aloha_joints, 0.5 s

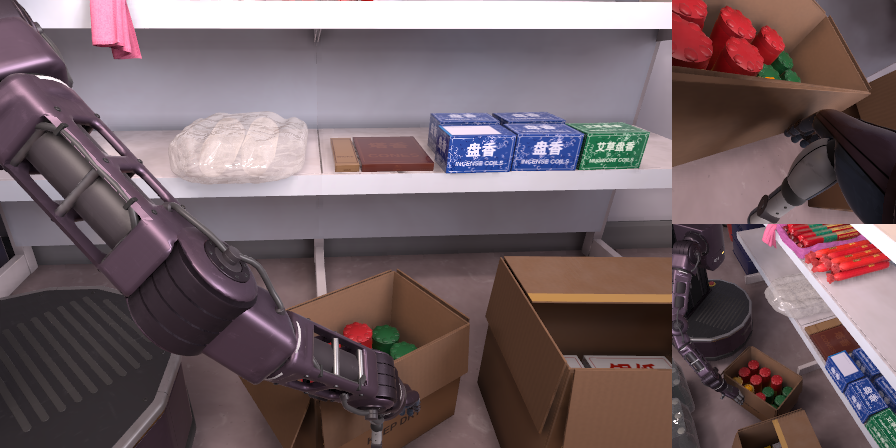R joints 10 53 -43 51 116 -20 -72, 378 -450 161, -3 -12 -99, 95 31 -6, 81, tips 13 -11 103, 17 89 104, 3 90 105, -10 90 102, -23 86 87. Torso joints 217. Camera -45 -713 765, 67 59 -45, 66 -75 0
[0.168, 0.926, -0.743, 0.892, 2.028, -0.343, -1.257, 1.00, 0.013, -0.011, 0.103, 0.017, 0.089, 0.104, 0.003, 0.090, 0.105, -0.010, 0.090, 0.102, -0.023, 0.086, 0.087, 0.217]

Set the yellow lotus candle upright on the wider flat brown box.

[0.241, 1.223, -1.032, 1.272, 1.840, -0.090, -0.751, 0.81, 0.013, 0.002, 0.105, 0.017, 0.078, 0.106, 0.003, 0.079, 0.105, -0.010, 0.078, 0.102, -0.023, 0.079, 0.090, 0.217]
